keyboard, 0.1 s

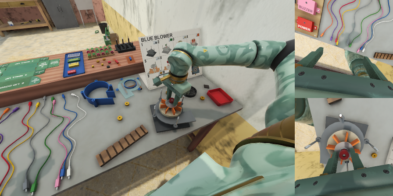R 114 392 353, 0 100 0, -56 0 83, 34. L -488 231 59, 0 100 0, 86 0 52, 110. Base. Head -31 47. Camera 524, 0 73 68, 100 0 0

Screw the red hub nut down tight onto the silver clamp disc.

R> q1 x34
